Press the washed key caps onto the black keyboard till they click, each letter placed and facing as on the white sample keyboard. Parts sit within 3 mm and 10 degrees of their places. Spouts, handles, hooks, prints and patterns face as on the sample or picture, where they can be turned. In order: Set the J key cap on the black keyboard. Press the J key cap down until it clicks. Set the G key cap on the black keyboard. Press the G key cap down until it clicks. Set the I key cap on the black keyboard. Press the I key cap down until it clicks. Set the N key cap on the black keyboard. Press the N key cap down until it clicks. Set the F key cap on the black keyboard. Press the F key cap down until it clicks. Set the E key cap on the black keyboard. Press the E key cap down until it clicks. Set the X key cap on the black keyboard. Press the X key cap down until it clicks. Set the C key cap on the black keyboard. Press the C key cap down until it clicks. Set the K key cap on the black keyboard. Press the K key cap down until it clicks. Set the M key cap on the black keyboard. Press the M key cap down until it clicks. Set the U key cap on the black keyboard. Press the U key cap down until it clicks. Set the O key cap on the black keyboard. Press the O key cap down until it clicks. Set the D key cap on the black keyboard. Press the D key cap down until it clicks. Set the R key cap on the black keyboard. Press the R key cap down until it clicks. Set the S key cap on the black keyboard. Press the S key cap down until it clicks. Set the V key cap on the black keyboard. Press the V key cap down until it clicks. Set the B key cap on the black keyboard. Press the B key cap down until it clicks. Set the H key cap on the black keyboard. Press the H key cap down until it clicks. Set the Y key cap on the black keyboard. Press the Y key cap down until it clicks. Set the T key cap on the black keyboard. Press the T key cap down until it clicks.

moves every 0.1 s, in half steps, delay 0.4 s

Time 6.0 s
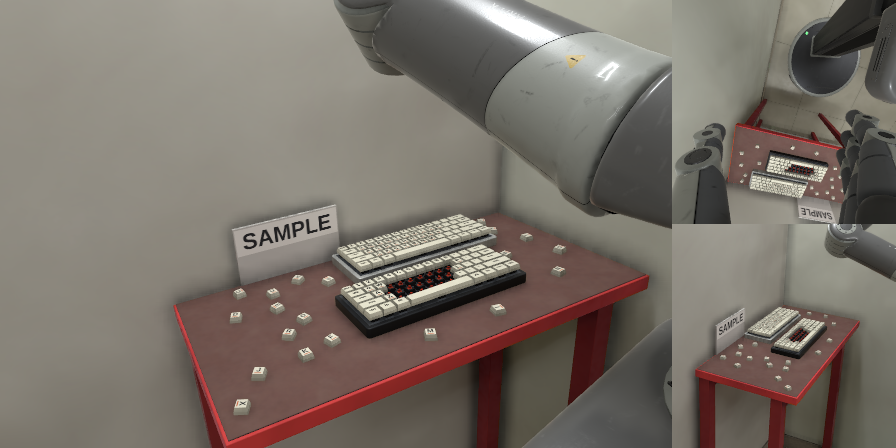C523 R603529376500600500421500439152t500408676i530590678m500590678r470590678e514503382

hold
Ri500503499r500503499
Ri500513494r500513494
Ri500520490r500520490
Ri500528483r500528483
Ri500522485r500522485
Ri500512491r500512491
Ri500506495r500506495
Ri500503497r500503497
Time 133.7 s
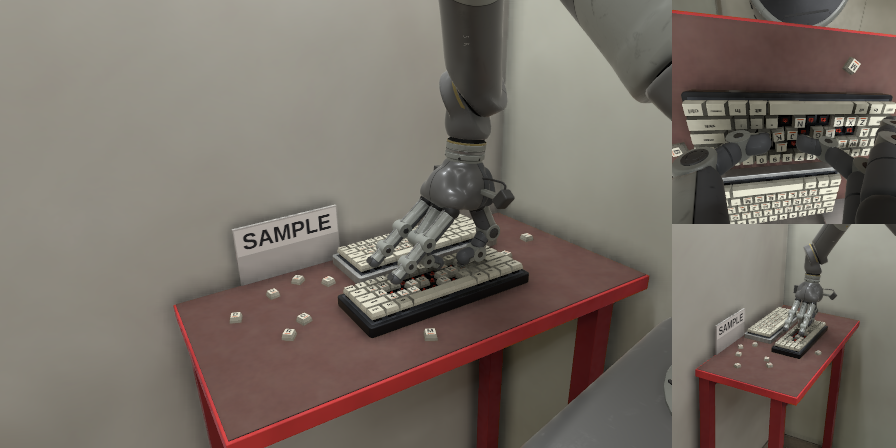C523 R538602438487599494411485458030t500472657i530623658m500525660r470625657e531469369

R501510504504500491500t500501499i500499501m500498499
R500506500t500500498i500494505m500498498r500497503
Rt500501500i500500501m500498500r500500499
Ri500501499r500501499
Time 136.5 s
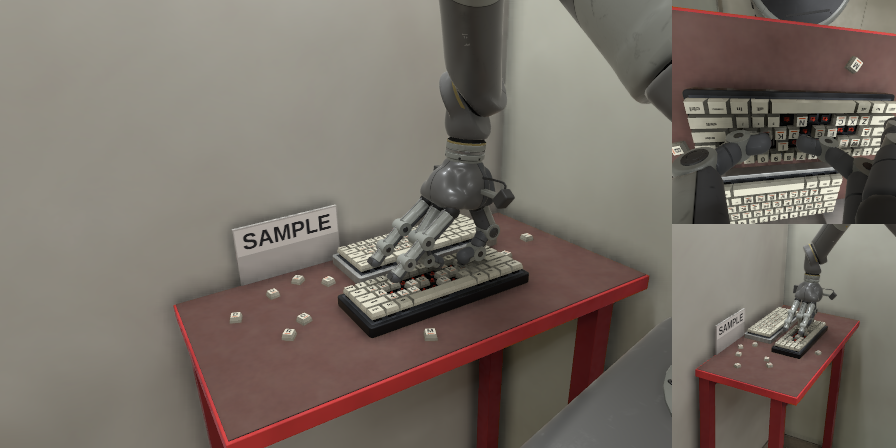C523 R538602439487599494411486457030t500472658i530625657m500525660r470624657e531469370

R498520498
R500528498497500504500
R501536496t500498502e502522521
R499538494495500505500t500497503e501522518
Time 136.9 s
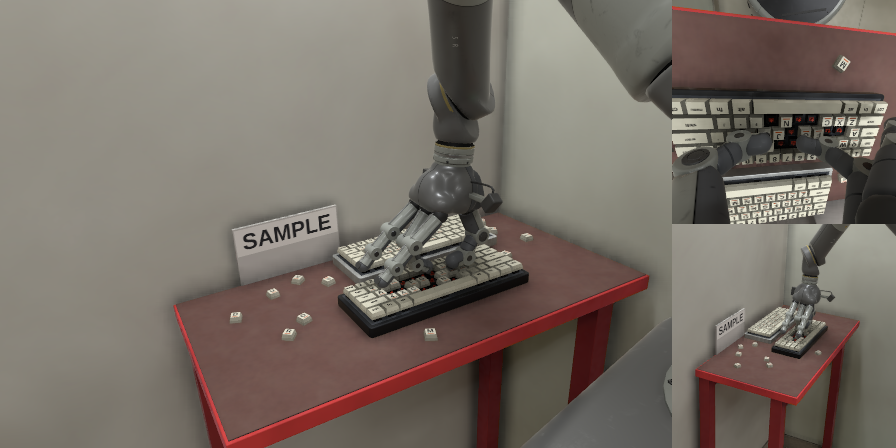C523 R533603436487599494411486457029t500473658i530625657m500525660r470624657e529468368

Rt500495505
Rt500494506
Rt500493507
R495530493492498509500
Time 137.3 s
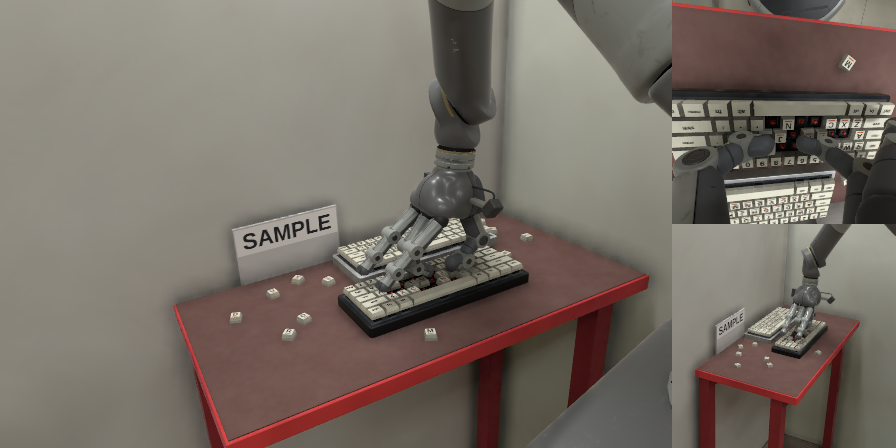C523 R534604437487599495411487457026t500476654i530625657m500525660r470624657e529469369

R495510495493498507500t500492508
R494488497495500505500t500491508
R497478495497502504500t500492507
R500476488498504502500t500494505
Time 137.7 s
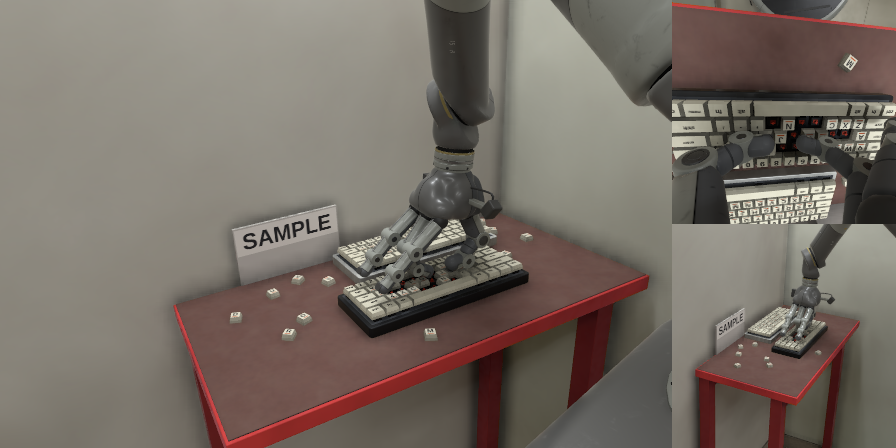C523 R534604437488599496410488457026t500476654i530625657m500525660r470624657e528469369

R494478468500510500500t500502498
R483484446500518498500t500505496
R478490431501522494500
R479498425501524492500e470468442
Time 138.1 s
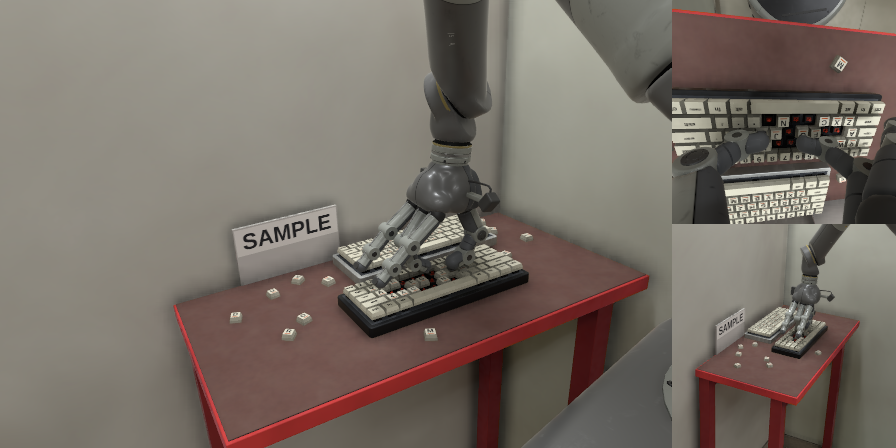C523 R533601436488599495410487458034t500468662i530625657m500525660r470624657e528468367

R477502425501524494500e470474444
R479506427501524494500
R483516438501522492500
R485526450499516494500
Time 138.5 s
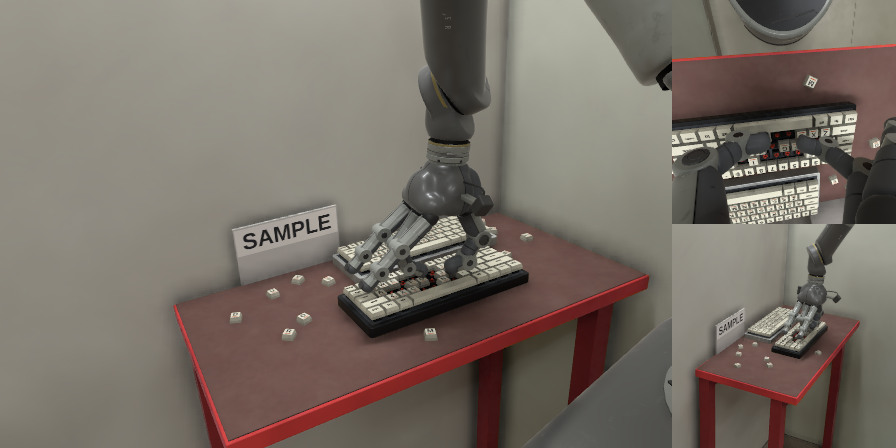C523 R530598423490599497405490471030t500472659i530625657m500525660r470624657e526461358

R489532470498510498500
R497532485
R501520496
R498510498500500500500
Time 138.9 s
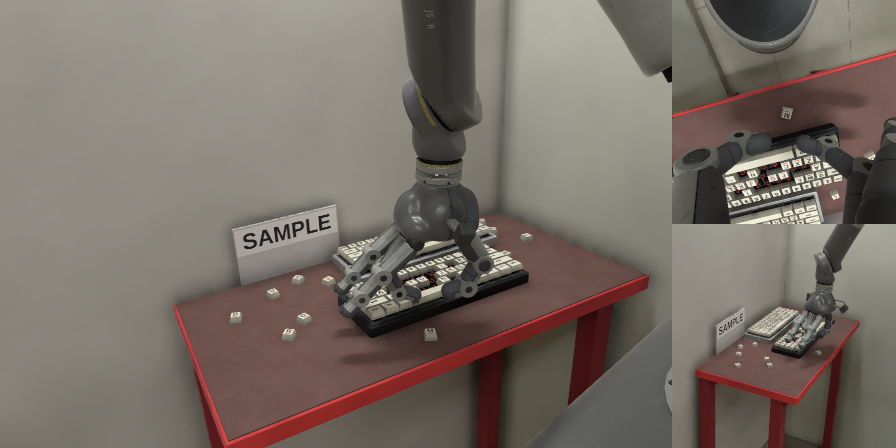C523 R526601408495600500401495488030t500472658i530625657m500525660r470624657e520456347

R500504500
hold
hold
hold
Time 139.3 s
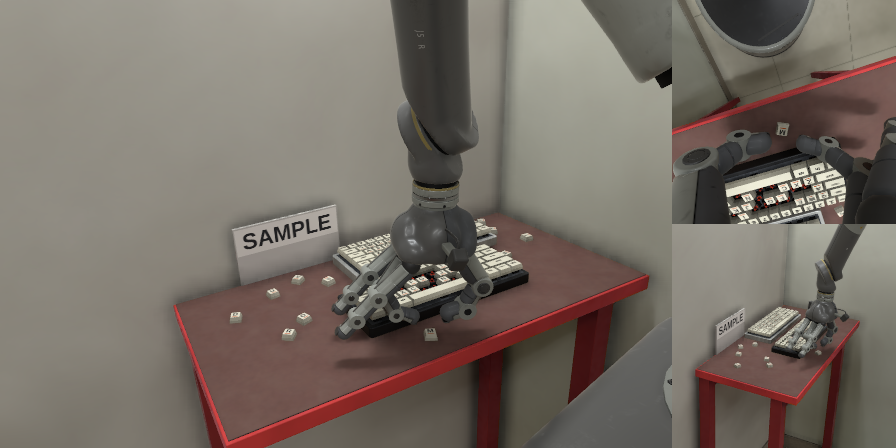C523 R525606405495600500401495491029t500472658i530625657m500525660r470624657e518458348

R500514500t500503499m500496500
R502528500t500511499m500488500
R502526502
R500514500t500510500m500495500
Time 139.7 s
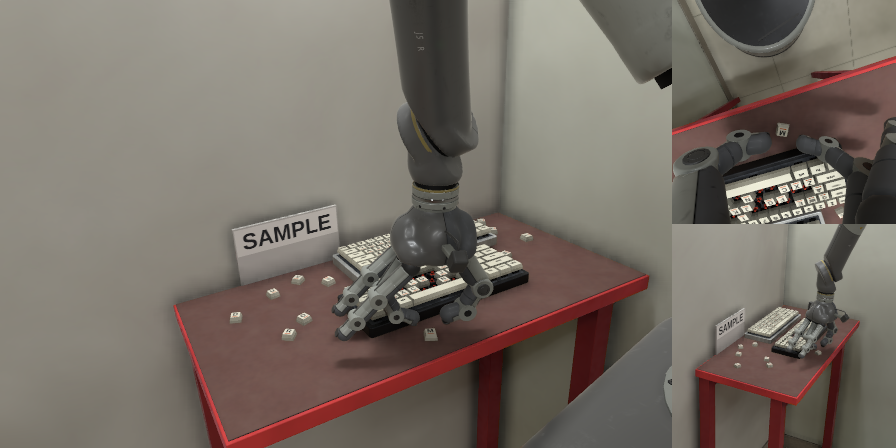C523 R525607405495600500401495491029t500472658i530625657m500525660r470624657e517458348

Rt500501500m500496500
Rt500497500m500499500
Rt500497499i500498502m500496498r500498502
Rt500500499i500494505m500496498r500494505
